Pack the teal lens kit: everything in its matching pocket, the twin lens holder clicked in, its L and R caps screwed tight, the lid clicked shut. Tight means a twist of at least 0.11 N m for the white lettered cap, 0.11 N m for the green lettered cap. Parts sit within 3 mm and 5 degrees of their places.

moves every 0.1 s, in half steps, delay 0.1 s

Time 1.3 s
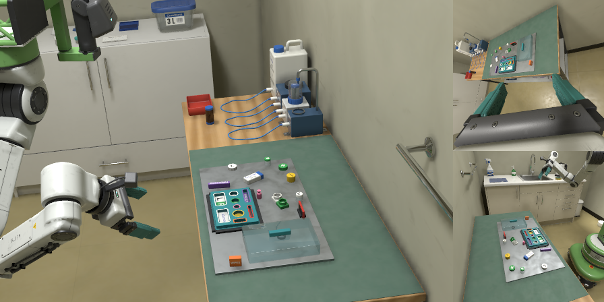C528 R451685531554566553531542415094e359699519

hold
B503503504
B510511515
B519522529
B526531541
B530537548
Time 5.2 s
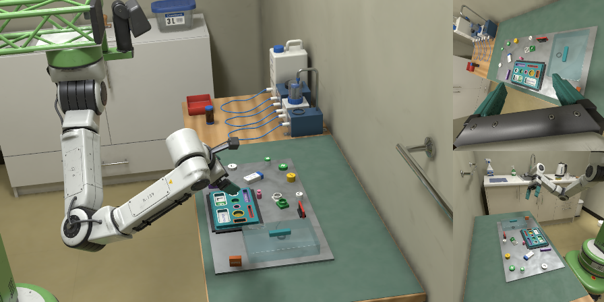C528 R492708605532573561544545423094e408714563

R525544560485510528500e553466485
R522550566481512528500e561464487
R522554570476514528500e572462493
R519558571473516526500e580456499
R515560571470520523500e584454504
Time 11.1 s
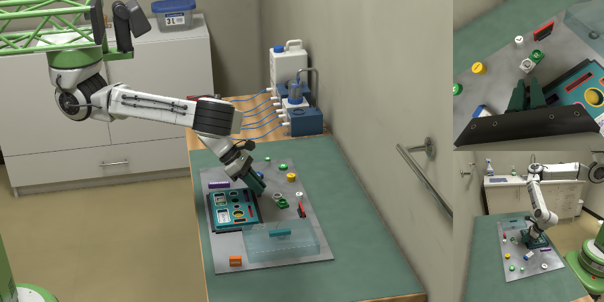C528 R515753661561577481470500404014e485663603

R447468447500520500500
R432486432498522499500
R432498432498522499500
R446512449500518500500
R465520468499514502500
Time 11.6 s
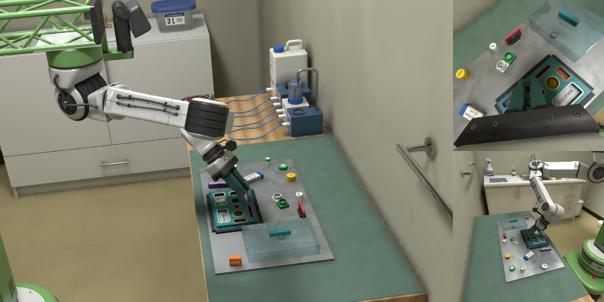C528 R499750647558577471454501411014e481663594

R482516483499508502500
hold
hold
hold
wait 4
R500508500
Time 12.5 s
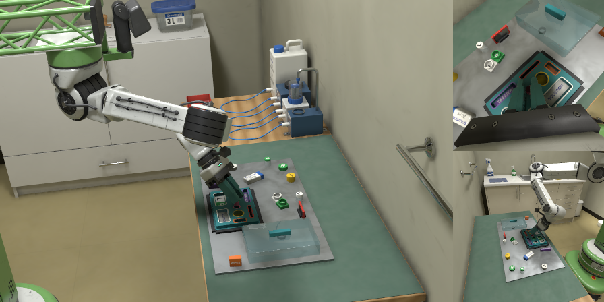C528 R497752645556577469451500413014e481665593

R500516500
R500518500
R500514500
R500508500
hold
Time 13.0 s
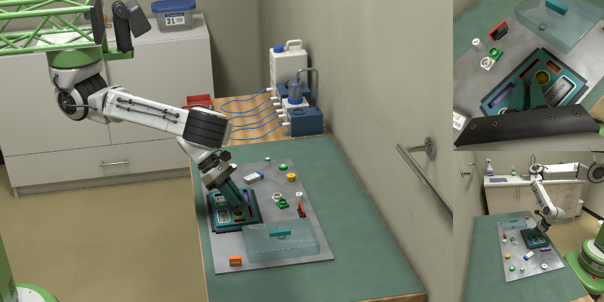C528 R497756645556577469451500413014e481667594

hold
R500500500500500500505
hold
hold
hold
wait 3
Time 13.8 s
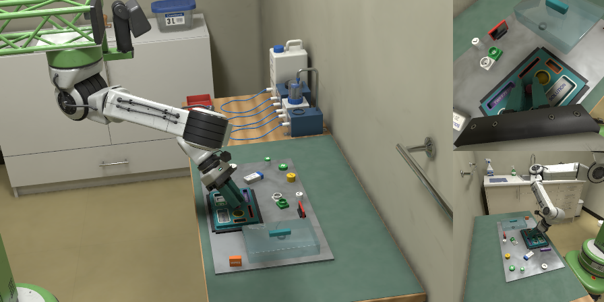C528 R497756645556577469451500413019e481668594

hold
R500478500
R504458500500500500517e502464501
R532450508498498499500
R563456517499494497500
R588472522499492497500
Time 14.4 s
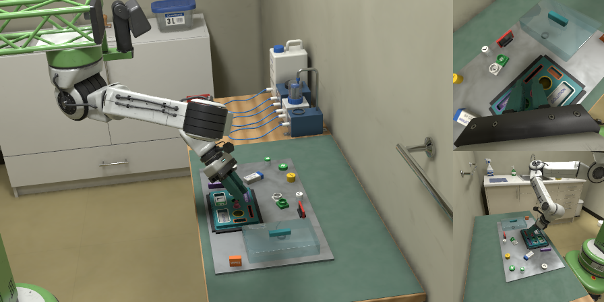C528 R504747646557576469453500412021e481659594

R603488523499492497500
R609496526499492497500
R609498526499492497500e515494528
R602502525499492497500
R594508523500494496500
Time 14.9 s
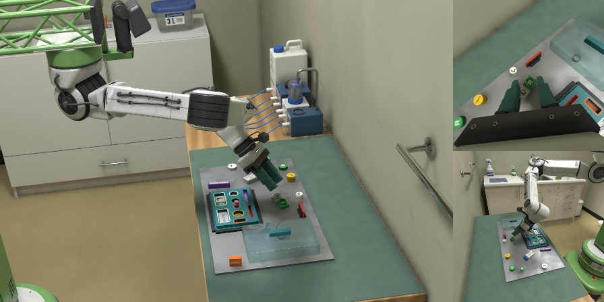C528 R529746652560575472458500409036e483657598

R570518517499494497500
R546524511499496497500
R521518507
hold
R497500501500498500500
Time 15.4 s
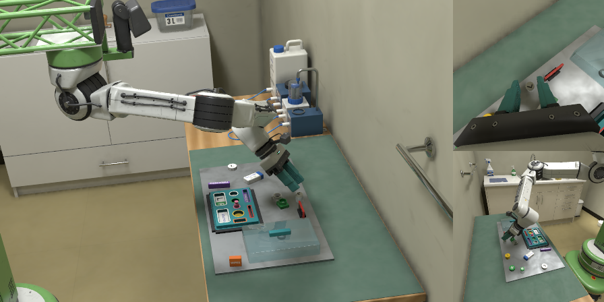C528 R543750655562573474461500408036e486661604

R498500499
hold
R501502498
R511518497
R519534494
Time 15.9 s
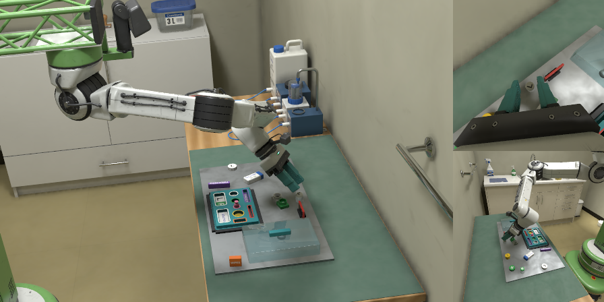C528 R543751655563574474462500408036e486662604

R514536494
R505528498
R500516500
R500506500
hold
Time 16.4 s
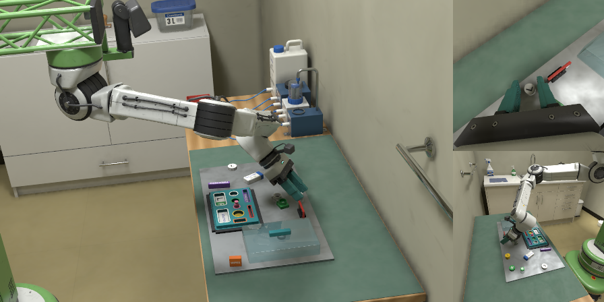C528 R545758654563574474462500408036e486667605

R498498499500500500484
hold
R500498500
hold
hold
R500500500500500500497
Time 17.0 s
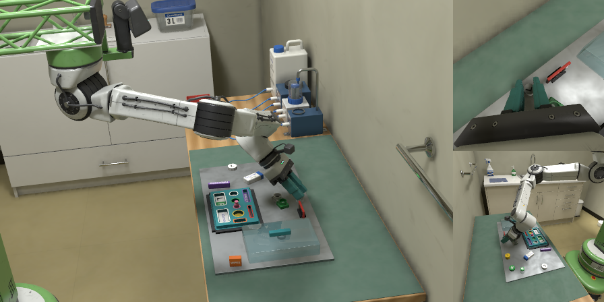C528 R545758654562574474462500408021e486667605

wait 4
R500482500500500500497e501484498
R500466500e501468494
R500456500
R495458502
R478456504
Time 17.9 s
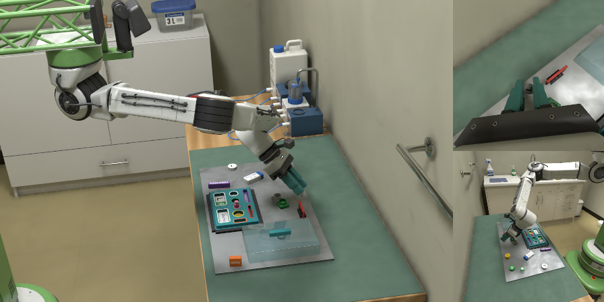C528 R545751654563574474462500408021e486660604

R452460509500498500500
R428472512501496498500
R415486516500496500500
R408496515
R407500517500498500500e504502509
